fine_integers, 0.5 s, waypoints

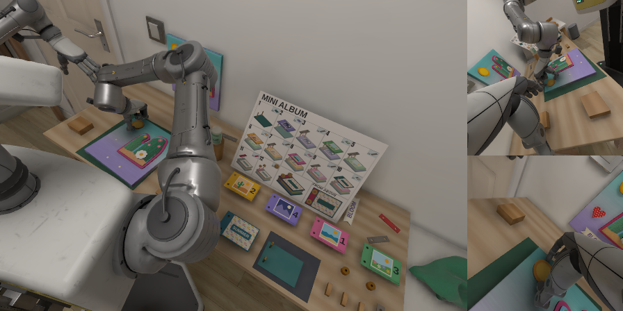R 576 173 874, 0 0 -100, 99 -11 0, 29, tips 14 19 123, 17 81 124, 7 47 72, -11 45 64. L 616 396 1005, 0 0 -100, 6 100 0, 104, tips 7 23 126, 25 -125 126, 6 -126 127, -11 -126 123. Base. Camera -44 -307 1562, 64 7 -76, 23 -97 10
57633,17267,87421,23358,21003,22,2950,1436,1854,12290,1657,8124,12365,699,4724,7182,-1067,4525,6440,61616,39569,100514,-951,-31392,4,10370,724,2316,12631,2480,-12522,12641,649,-12584,12735,-1120,-12615,12297,0,0,0

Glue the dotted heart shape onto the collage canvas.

56707,15932,89305,23040,21350,-2,3007,1466,1904,12227,1611,8261,12366,699,4731,7975,-1067,4394,7084,61622,39574,100505,-950,-31392,3,10370,700,2387,12592,2483,-12524,12638,641,-12616,12706,-1115,-12620,12292,6,3,2
